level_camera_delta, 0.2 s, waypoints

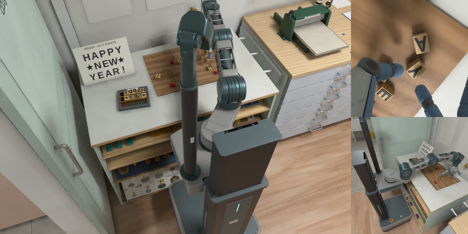R 142 1141 1443, 0 100 0, 100 0 5, 34, tips 0 -26 157, 125 0 137, 0 27 158, -129 0 133. Base. Camera 1206, -4 78 62, 100 5 0

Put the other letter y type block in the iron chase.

R501502506501519500499t500499500i500500500m500501501r500500499 B500500500
